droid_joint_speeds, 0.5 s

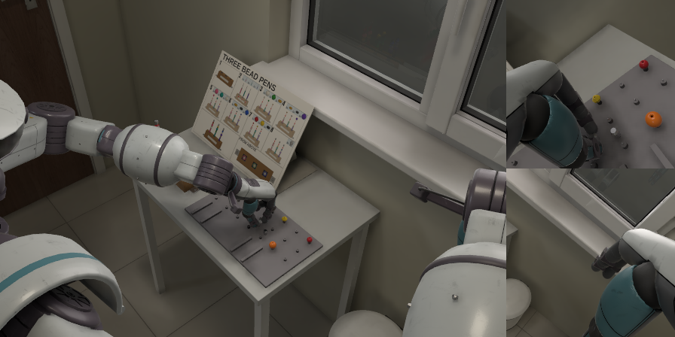R joints 63 103 -20 109 95 -64 16, 594 -582 1175, -1 0 -100, 100 0 -1, 119, tips 21 -14 152, 30 130 154, 6 130 155. L joints 91 31 -85 103 30 -66 64, 741 -38 761, 4 -2 -100, -96 28 -4, 0, tips 21 -43 153, 25 -71 155, 9 -54 82. Torso joints 418. Base. Camera -16 -640 1823, 57 47 -67, 64 -77 0

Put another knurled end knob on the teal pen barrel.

[0.00, 0.00, 0.00, 0.00, 0.00, 0.00, 0.00, 0.00, 0.000, 0.000, 0.000, 0.000, 0.000, 0.000, 0.000, 0.000, 0.000, 0.12, 0.29, 0.06, 0.20, 0.21, 0.02, -0.13, 1.00, 0.000, 0.000, 0.000, -0.001, 0.001, 0.002, 0.000, -0.004, -0.006, 0.000, 0.000, 0.000, 0.000]
